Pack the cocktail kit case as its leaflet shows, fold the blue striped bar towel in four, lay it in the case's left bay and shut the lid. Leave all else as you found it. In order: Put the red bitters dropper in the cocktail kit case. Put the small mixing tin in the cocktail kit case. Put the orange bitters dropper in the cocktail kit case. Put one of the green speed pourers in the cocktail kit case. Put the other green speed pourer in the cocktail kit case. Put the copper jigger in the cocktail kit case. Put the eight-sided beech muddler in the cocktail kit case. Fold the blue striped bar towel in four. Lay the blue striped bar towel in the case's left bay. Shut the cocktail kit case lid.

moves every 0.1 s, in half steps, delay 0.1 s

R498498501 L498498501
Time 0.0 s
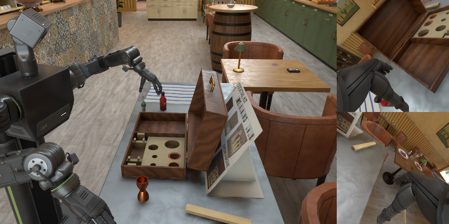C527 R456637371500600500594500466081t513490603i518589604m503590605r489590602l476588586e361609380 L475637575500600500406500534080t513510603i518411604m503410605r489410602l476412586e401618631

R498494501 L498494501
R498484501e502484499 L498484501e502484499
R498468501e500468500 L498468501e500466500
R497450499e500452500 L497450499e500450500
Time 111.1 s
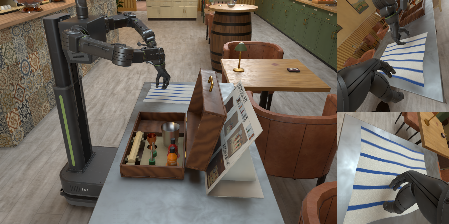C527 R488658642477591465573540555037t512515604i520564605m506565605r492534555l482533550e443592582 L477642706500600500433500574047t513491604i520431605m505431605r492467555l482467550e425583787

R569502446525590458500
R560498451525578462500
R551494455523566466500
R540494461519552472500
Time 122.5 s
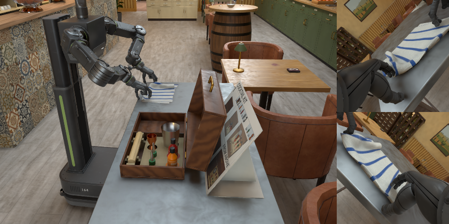C527 R461669634514599501599485507049t513509604i520570605m506570605r492534555l482533549e421607559 L467669690514599496405514527048t513492604i520430605m505430605r492466555l482467550e442604770

R524434508492476511500 L499434489508524507500
R556450512489458517500 L509450482514542513500e517440502
R579470513488446520500 L518470475515554517500
R589480515489442522500e543424523 L524482472516558518500
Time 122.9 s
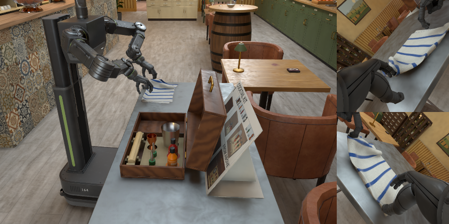C527 R464660634509600499598491519048t513509604i520570605m506570605r492533556l482532550e424599558 L466660688510600499408509539048t513491604i520430605m505430605r492466555l482467550e443598771

R589484515489440522500e551424537 L524486472516560518500
R589484515489440522500 L522486473516560518500
R589484515488440520500 L522486473516560518500
R590484516490440519500 L521486471515560517500
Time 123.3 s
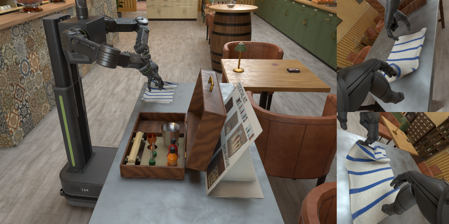C527 R480658637497600492585507552048t513509604i520570605m506570605r492533556l482532550e432586563 L471657684499600508428494569048t513491604i520430605m505430605r492466555l482467550e448588768

R585488521491440518500 L518488466513560516500
R577490530496438513500 L515492460507562514500
R559496544504438507500 L510498450498562510500e533478447
R542502555513436500500 L503502442488562504500
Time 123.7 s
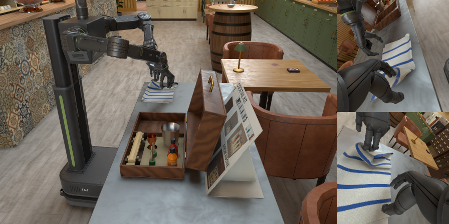C527 R495655640490598483560520578048t513509604i520570605m506570605r492533556l482532550e441581575 L474655679494598518458481589048t513491604i520430605m505430605r492466555l482467550e454581760

R524510564521440496500 L495508435481560499500
R512514566525442492500 L490512433476556497500
R505514561525452492500 L491512439476548497500
R503510548522462491500 L492510450478538498500
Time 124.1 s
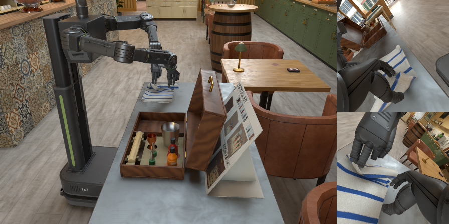C527 R501657651495599490528511596048t513509604i520570605m506570605r492533556l482532550e445591585 L474657668498599511493489599048t513491604i520430605m505430605r492466555l482467550e458582752

R500506530513476495500 L493506470486524498500
R498502513507488496500
hold
hold
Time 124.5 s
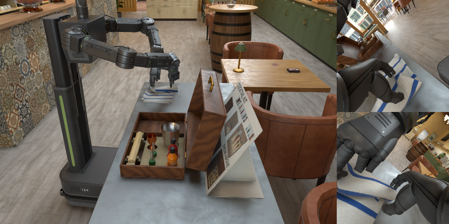C527 R502658657499600500510500599048t513509604i520570605m506570605r492533556l482532550e446597590 L474658661500600501511499599048t513491604i520430605m505430605r492466555l482467550e460587750

hold
R497492495 L490498514500484500500
R496484488 L482496530499466498500
R495476482 L471494544499448498500
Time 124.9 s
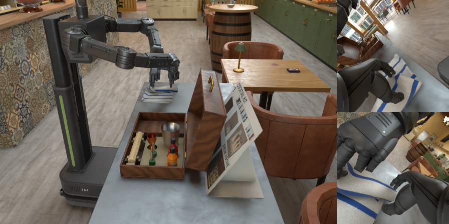C527 R502658657500600500510500599048t513509604i520570605m506570605r492533556l482532550e445597589 L474658661500600501509499600048t513491604i520430605m505430605r492466555l482467550e459587750

R493474479 L463492551497440499500
R495472478 L462494553498438501500
R495474478 L465498554498436501500
R495474478 L470504552497434499500
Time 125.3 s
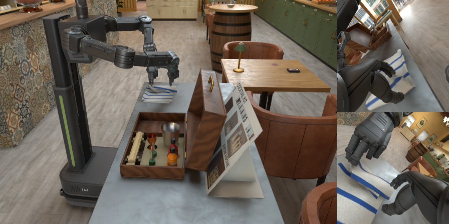C527 R502654654500600500510500599048t513509604i520570605m506570605r492533556l482532550e445595586 L468657670500600500476500597048t513491604i520430605m505430605r492466555l482467550e453586761

R495476478 L473508552496434497500
R496478479 L473512552496434497500
R493480483 L473512552496434497500e459538533
R493484486e499486489 L475516551496434497500e464534526
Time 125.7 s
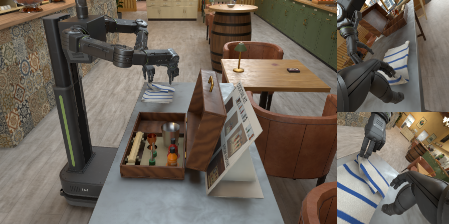C527 R501650650500600500510500599048t513509604i520570605m506570605r492533556l482532550e443593582 L464658679501600498441502581048t513491604i520430605m505430605r492466555l482467550e444594771

R492488489 L477520551497438495500e469534518
R494494492 L480526544497444495500
R493496495 L485532540496450493500
L488532533497456495500
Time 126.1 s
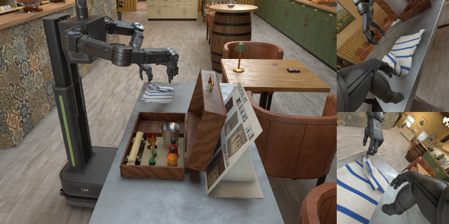C527 R500648648500600500510500599048t513509604i520570605m506570605r492533556l482532550e443591580 L460662688504600497415505553048t513491604i520430605m505430605r492466555l482467550e438600775

R495498496 L491530530497464495500
R495498496 L494520519498476496500
hold
hold
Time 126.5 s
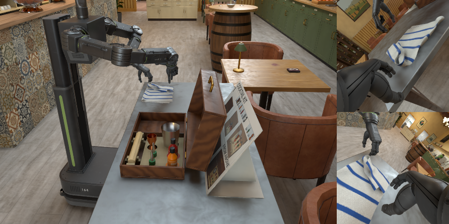C527 R500648648500600500510500599048t513509604i520570605m506570605r492533556l482532550e443591580 L459667693508600496406509532048t513491604i520430605m505430605r492466555l482467550e434606776

hold
hold
Rt513505501i500508499m500503501r500500501
Rt536525495i501524495m499516501r500499512l500500504 L497498499
Rt545545481i502542484m499537496r497520539l497507525
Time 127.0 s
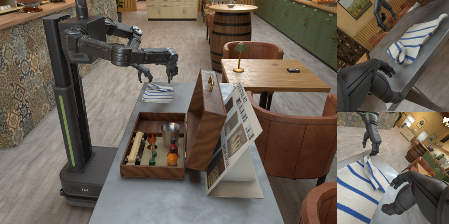C527 R500648648500600500510500599048t515510605i520571605m506571605r492533556l482532550e442591579 L459667694508600497405509531048t513491604i520430605m505430605r492466555l482467550e434606776

Rt532559466i502540479m498549484r494563540l489535537
Rt502557462i501523485m498541480r493588512l481563521
Rt488539473i500509492m499523484r496570488l485563499
Rt492517487i500505495m500506495r500525488l494532491
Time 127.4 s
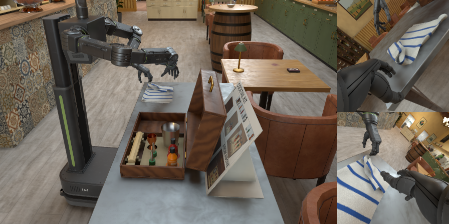C527 R500648648500600500510500599037t561567576i522615587m504620594r486588602l471562588e442591579 L458667693508600497405509531048t513491604i520430605m505430605r492466555l482467550e434606776

Rt496503498i501501500m500493506r501502497l500510493
Rt496493509i502491508m500456519r502476513l501496503
Rt489488514i502483514m500418500r504435506l507465510
Rt481484514i501478515m501419465r505419473l514437491
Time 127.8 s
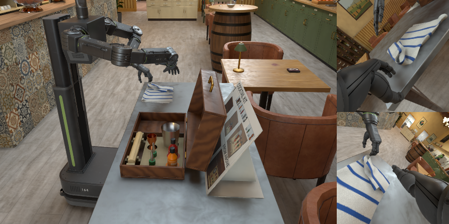C527 R500648648500600500510500599019t550583566i523616586m504614598r486611591l466597578e442591579 L458667694508600497405509531048t513491604i520430605m505430605r492466555l482467550e434606776

Rt481487508m502450452r504441453l514442467
Rt486494503i500489505r502478456l512470461
Rt494498500i500495502l506495477
Rt499498501m500500494r500501493l501500493
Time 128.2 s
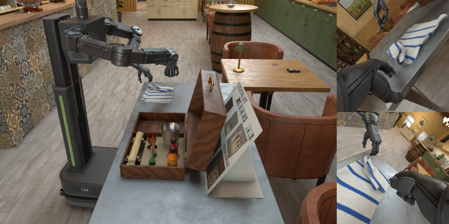C527 R500648648500600500510500599000t529568579i524595601m505533561r491531557l481531556e442591579 L458667693508600497405509531048t513491604i520430605m505430605r492466555l482467550e434606776

R493500499t500498500m500501495l500500497 L499496503502504499500
R472506490500504500500l501500497 L508486516505516504500
R445514481500510500500t500499500r500500499l500500498 L520472535507532510500
R419520470500514500500t500499500 L532456558507548514500
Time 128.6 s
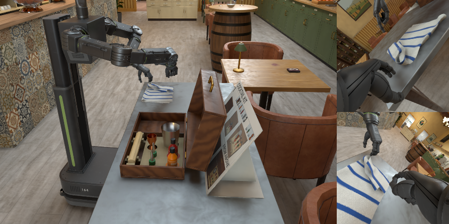C527 R499648647500600500511500599000t528566579i524592602m505534554r491532550l482531548e442591578 L459667694508600497406508534048t513491604i520430605m505430605r492466555l482467550e434605777

R403524465500518500500l500500499 L542444575506558512500
R397528463500520500500l500501499e443490426 L552438590504562507500
R399534467500520500500e446488436 L558436598501564502500
R413544480500520500500 L563436603500564500500
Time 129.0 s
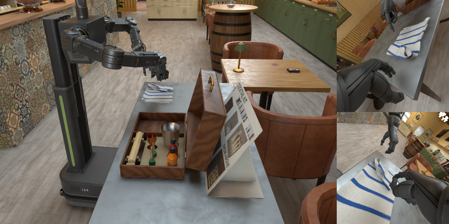C527 R484652642500600500521500598000t528565579i524592602m505534554r492531549l482531546e433590565 L465659706499600501421499561048t513491604i520430605m505430605r492466555l482467550e423590788

R429554494501518502500 L563438598497562499500
R452558507501516502500 L553444585497556499500
R468552512501514502500 L541454566497546499500
R483534511 L522472538497530499500
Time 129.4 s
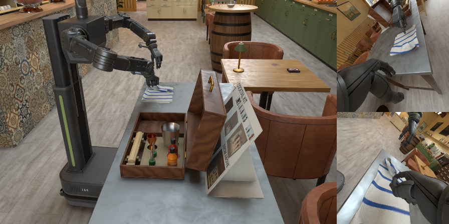C527 R471661640500600500532500595000t528565579i524592602m505534554r492531549l481532546e427591559 L476649724500600501448499585048t513491604i520430605m505430605r492466555l482467550e413584792

R489516506 L508486516
hold
hold
hold
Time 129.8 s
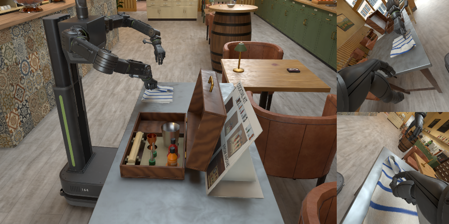C527 R469665641500600500535500594000t528565579i524592602m505534554r492531549l481532546e428593560 L480645729500600500460501591048t513491604i520430605m505430605r492466555l482467550e413583792

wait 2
R499500498
R501500497 L496498497
hold
R499498498
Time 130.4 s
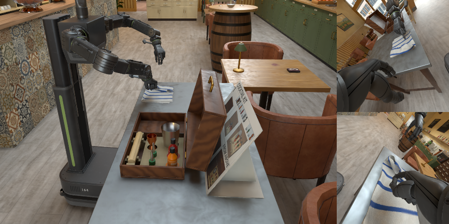C527 R469666641500600500535500594000t528565579i524592602m505534554r492531549l481532546e428593560 L479645729500600500460500591048t513491604i520430605m505430605r492466555l482467550e413583792

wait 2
R498506513499502498500
R499514528
R503518541500504500500
R506516546502504499500
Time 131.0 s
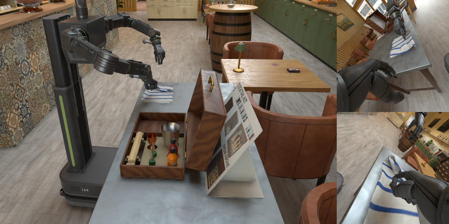C527 R469667643500600499536501593000t528565579i524592602m505534554r492531549l481532546e429594561 L479645729500600500460500591048t513491604i520430605m505430605r492466555l482467550e413583792

R512510548502506499500e529516539
R514504549502506499500e530512541
R519500549500508500500e531508542
R525498548
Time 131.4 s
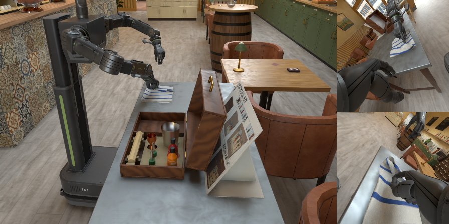C527 R471669651500600500539500592000t528565579i524592602m505534554r492531549l481532546e433597567 L479645729500600500460500591048t513491604i520430605m505430605r492466555l482467550e413583792

R531496547499506498500
R535496545501506497500
R537496544
R538496543502504499500
